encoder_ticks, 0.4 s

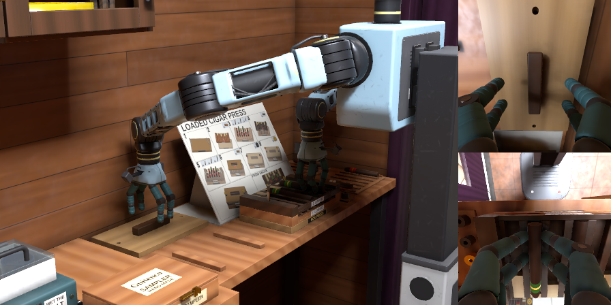R joints 70 41 -106 125 62 -76 1, 294 -102 72, -5 0 -100, 1 100 0, 15, tips 19 -15 131, 19 16 131, -19 16 130, -19 -15 131. L joints 74 40 -99 65 -94 67 26, 552 294 57, 0 0 -100, 100 -1 0, 85, tips 19 51 131, 19 -51 131, -19 -50 131, -19 51 131. Torso joints 863. Base. Camera -542 1417 617, 58 -78 -25, -80 -60 -1
2840,2512,841,3471,2756,1181,2054,15,19,-15,131,19,16,131,-19,16,130,-19,-15,131,2887,2507,923,2789,983,2815,2345,85,19,51,131,19,-51,131,-19,-50,131,-19,51,131,863,0,0,2048

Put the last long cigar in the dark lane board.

2840,2512,841,3472,2755,1181,2054,22,19,-19,131,19,19,131,-19,19,130,-19,-19,131,2887,2507,923,2789,983,2815,2346,86,19,51,131,19,-51,131,-19,-51,131,-19,51,131,863,0,0,2048
